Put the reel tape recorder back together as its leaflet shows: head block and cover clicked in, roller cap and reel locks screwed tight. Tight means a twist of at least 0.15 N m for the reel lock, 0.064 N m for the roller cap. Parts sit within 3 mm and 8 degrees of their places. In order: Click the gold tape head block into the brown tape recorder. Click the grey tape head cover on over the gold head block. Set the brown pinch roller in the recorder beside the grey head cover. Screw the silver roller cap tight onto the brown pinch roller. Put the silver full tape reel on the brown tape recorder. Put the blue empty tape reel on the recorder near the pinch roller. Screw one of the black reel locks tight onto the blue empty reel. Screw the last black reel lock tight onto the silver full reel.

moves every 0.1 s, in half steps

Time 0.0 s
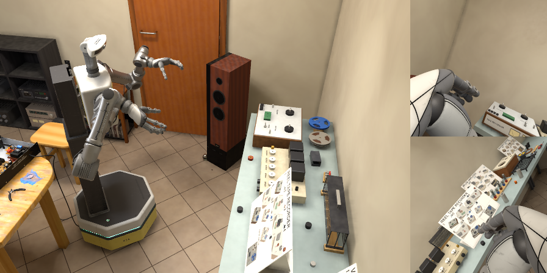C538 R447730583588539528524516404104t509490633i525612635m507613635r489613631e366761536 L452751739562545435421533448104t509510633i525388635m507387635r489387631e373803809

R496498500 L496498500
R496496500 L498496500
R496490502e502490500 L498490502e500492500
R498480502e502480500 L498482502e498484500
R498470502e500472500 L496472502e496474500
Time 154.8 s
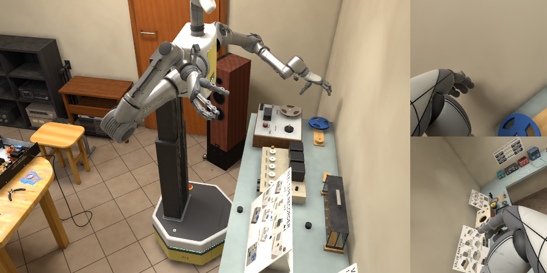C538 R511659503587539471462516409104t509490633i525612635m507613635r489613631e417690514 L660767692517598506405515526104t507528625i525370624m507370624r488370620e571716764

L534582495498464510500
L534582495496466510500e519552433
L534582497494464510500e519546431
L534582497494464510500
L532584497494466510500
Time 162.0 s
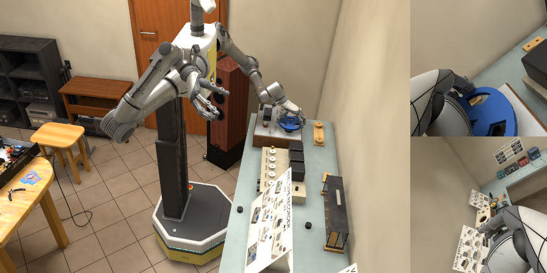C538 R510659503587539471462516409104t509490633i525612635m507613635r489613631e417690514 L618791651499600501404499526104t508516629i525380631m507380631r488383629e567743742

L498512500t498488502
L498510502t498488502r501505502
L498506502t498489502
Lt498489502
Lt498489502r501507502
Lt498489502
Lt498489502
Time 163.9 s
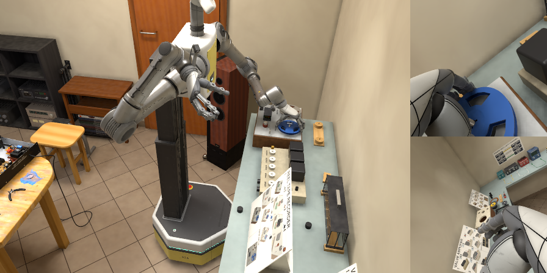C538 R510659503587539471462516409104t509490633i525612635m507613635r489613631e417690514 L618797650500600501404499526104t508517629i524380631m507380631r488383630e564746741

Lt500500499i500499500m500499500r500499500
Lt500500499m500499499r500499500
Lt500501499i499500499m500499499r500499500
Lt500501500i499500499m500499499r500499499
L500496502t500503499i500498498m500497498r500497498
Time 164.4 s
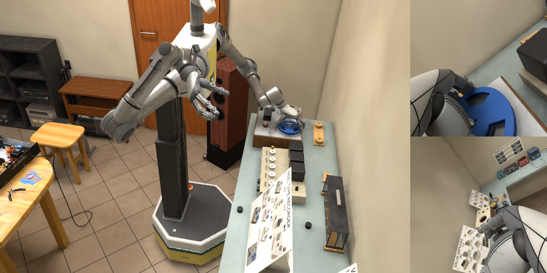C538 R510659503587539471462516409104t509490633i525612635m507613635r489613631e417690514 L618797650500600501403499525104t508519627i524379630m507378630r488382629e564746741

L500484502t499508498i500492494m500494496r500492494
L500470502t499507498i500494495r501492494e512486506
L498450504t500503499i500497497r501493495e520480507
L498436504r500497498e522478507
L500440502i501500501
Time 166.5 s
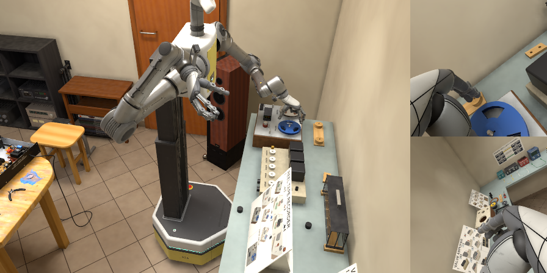C538 R510659503587539471462516409104t509490633i525612635m507613635r489613631e417690514 L618782650500600501403499525104t509509633i526390636m507388635r489457572e569741742

L492470502498502498500t502490501i500508500m500510500
L480462499496504496500t502490500i500505499m500510500
L460462492494506494500t502491500i500503498m500511500
L439470486490508490500t501491500i500504499m500511500e482510511
L421480481486512487500t502491500i500507500m500511500
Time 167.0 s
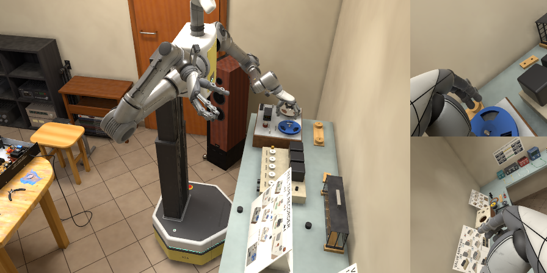C538 R510659503587539471462516409104t509490633i525612635m507613635r489613631e417690514 L609773647506600495405507530072t512492634i525402636m507407635r489457572e568741744

L407492478483514485500t502491500i500510500m500510500
L401500476481516485500t501491500i500510500m500510500
L399502476481516485500t501491500i500510500m500505500e433536515
L399504476481518485500t500498500i500510500m500505500e431532517
L399504474481518485500t500498500i500505500e427528517
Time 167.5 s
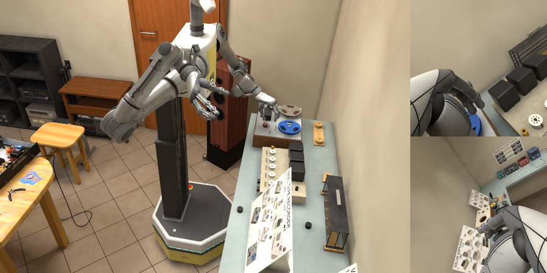C538 R510659503587539471462516409104t509490633i525612635m507613635r489613631e417690514 L586772641517596479412524540048t513481634i525417636m507417635r489457572e551750748

L399506474481518485500m500501500e425526517
L401504476478518487500t501492499i500503499m500503499r500500498e427520519
L399506476478520487500t500498500i500501500m500501500r500500499e427516521
L399506476478520487500e429510519
L405506476480520489500r500500501
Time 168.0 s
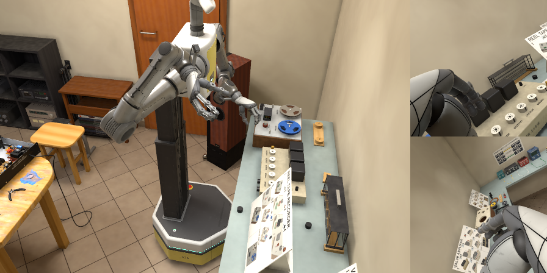C538 R510659503587539471462516409104t509490633i525612635m507613635r489613631e417690514 L558773632525587457425545548042t514478634i525420636m507420635r489457571e532755752

L417506481482518491500
L435504485486516493500
L454504490490512496500
L476502495
L490502500496504500500
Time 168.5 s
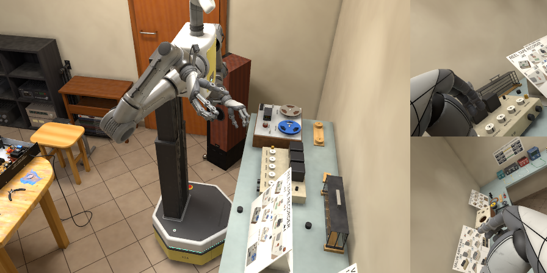C538 R510659503587539471462516409104t509490633i525612635m507613635r489613631e417690514 L545773628525581447432553551043t514479634i525419636m507420635r489457571e522756754

hold
hold
L502500502
hold
hold
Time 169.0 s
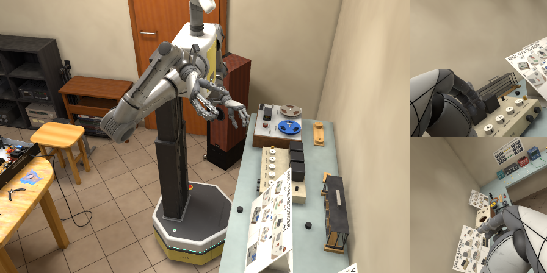C538 R510659503587539471462516409104t509490633i525612635m507613635r489613631e417690514 L545774628524581447433554551043t514479634i525419636m507420635r489457571e522756754

L504500502
hold
hold
hold
B500498500
B499490500
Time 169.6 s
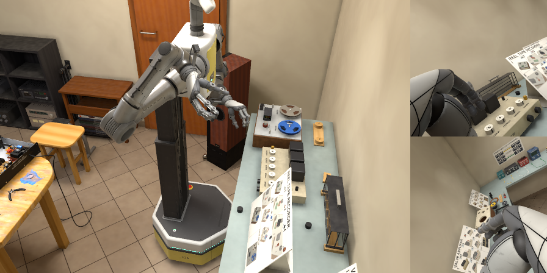C538 R510659503587539471462516409104t509490633i525612635m507613635r489613631e417690513 L545774628524581447433554551043t514479634i525419636m507420635r489457571e522756754

B498480500
B497469501
B496459501
B495451501
B495445500
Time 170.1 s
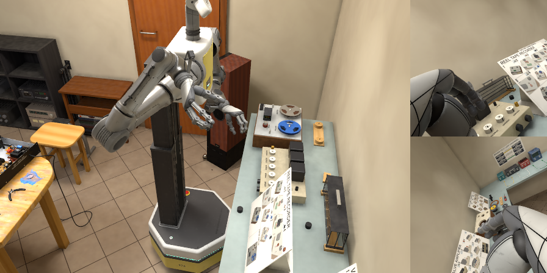C538 R505659487587539471462516409104t509490633i525612635m507613635r489613631e411690497 L540774611524581446432554551043t514479634i525419636m507420635r489457571e516756737

B495441500
B495438501
B494438501
B494439501
B495442501
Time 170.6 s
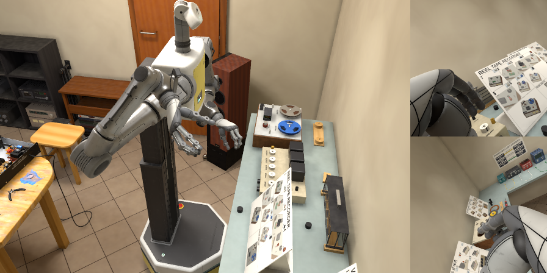C538 R495660455587539471463516409104t509490633i525612635m507613635r489613631e401690466 L529774580524581447432553551043t514479634i525419636m507420635r489457571e506756707

B495448501
B496455500
B497464500
B498473500
B498484501
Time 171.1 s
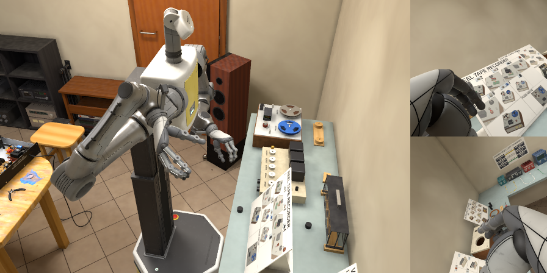C538 R488660435587539471463517409104t509490633i525612635m507613635r489613631e395689444 L523774560524581447432553551043t514479634i525419636m507420635r489457571e499755686

hold
hold
hold
hold
hold
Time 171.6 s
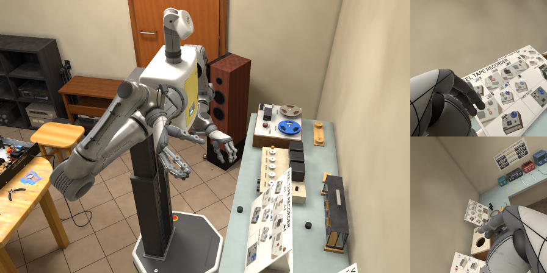C538 R488659434587539471463516409104t509490633i525612635m507613635r489613631e395689443 L522774559524581447432554550043t514479634i525419636m507420635r489457571e498756685

hold
hold
hold
hold
L504506496502500502500
